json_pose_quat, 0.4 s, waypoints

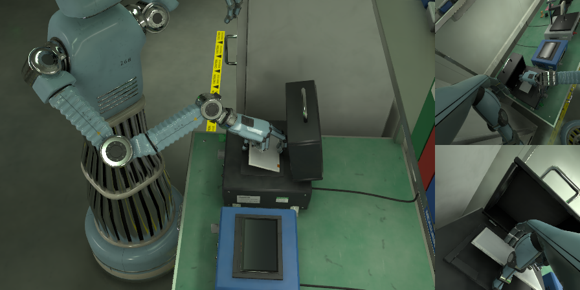R 512 249 933, 1 0 -100, 72 70 1, 92, tips 16 34 129, 25 141 127, 7 144 128, -10 65 58, -22 63 51. L 269 259 1332, -40 -15 -91, -85 -31 42, 108, tips 16 -23 126, 25 -155 127, 6 -155 127, -11 -156 122, -28 -156 103. Camera 1215 -524 2115, -51 43 -75, 66 75 -2
{"right": {"position": [0.512, 0.249, 0.933], "rotation": [0.004, 0.389, 0.921, 0.004], "gripper": 0.092, "thumb": [0.016, 0.034, 0.129], "index": [0.025, 0.141, 0.127], "middle": [0.007, 0.144, 0.128], "ring": [-0.010, 0.065, 0.058], "little": [-0.022, 0.063, 0.051]}, "left": {"position": [0.269, 0.259, 1.332], "rotation": [0.177, 0.799, -0.561, -0.123], "gripper": 0.108, "thumb": [0.016, -0.023, 0.126], "index": [0.025, -0.155, 0.127], "middle": [0.006, -0.155, 0.127], "ring": [-0.011, -0.156, 0.122], "little": [-0.028, -0.156, 0.103]}}

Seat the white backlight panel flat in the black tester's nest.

{"right": {"position": [0.514, 0.251, 0.941], "rotation": [0.036, 0.387, 0.918, 0.080], "middle": [0.007, 0.143, 0.128], "ring": [-0.010, 0.065, 0.059], "little": [-0.021, 0.062, 0.051]}, "left": {"position": [0.269, 0.258, 1.332]}}
